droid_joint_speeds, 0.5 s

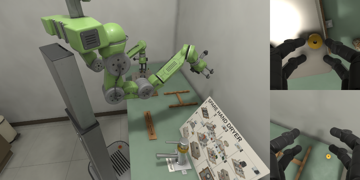R joints 20 -14 81 59 36 -99 114, 626 -368 318, 68 -14 -71, -21 -98 0, 54, tips 18 -35 147, 18 35 146, -18 35 146, -18 -35 147. L joints 2 19 47 38 48 -131 -96, 609 218 131, -1 0 -100, 78 63 -1, 34, tips 19 25 147, 18 -25 146, -18 -24 146, -18 25 147. Torso joints 775. Base. Camera -230 -743 807, 49 65 -58, 76 -64 -8

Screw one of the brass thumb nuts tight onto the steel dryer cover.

[0.00, -0.02, -0.02, 0.01, -0.01, 0.03, -0.02, 0.57, 0.000, 0.000, 0.000, 0.000, 0.000, 0.000, 0.000, 0.000, 0.000, 0.000, 0.000, 0.000, 0.07, 0.01, 0.14, -0.28, -0.13, 0.21, 2.03, 0.73, 0.000, 0.000, 0.000, 0.000, 0.000, 0.000, 0.000, 0.000, 0.000, 0.000, 0.000, 0.000, 0.012, 0.000, 0.000, 0.000]
